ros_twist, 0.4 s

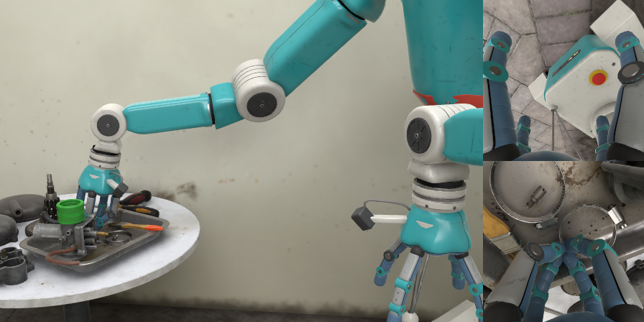R 470 -668 20, 20 -11 -97, 68 -70 21, 0, tips 0 -5 123, 9 0 122, 0 6 120, -7 0 123. L 288 -40 67, 0 1 -100, 0 -100 -1, 126, tips 0 73 123, 73 0 123, 0 -73 123, -73 0 123. Camera 831 261 396, -60 -76 -25, -78 62 0

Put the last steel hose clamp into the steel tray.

right_twist: {linear: {x: 0.000, y: 0.001, z: -0.003}, angular: {x: 0.00, y: 0.00, z: 0.00}}
right_gripper: {position: 0.016}
right_thumb: {thumb_x: 0.000, thumb_y: -0.056, thumb_z: 0.020}
right_index: {index_x: 0.061, index_y: 0.000, index_z: 0.032}
right_middle: {middle_x: 0.000, middle_y: 0.058, middle_z: 0.029}
right_ring: {ring_x: -0.068, ring_y: 0.000, ring_z: 0.032}
left_twist: {linear: {x: 0.000, y: 0.000, z: 0.000}, angular: {x: 0.00, y: 0.00, z: 0.00}}
left_gripper: {position: 0.126}
left_thumb: {thumb_x: 0.000, thumb_y: 0.000, thumb_z: 0.000}
left_index: {index_x: 0.000, index_y: 0.000, index_z: 0.000}
left_middle: {middle_x: 0.000, middle_y: 0.000, middle_z: 0.000}
left_ring: {ring_x: 0.000, ring_y: 0.000, ring_z: 0.000}
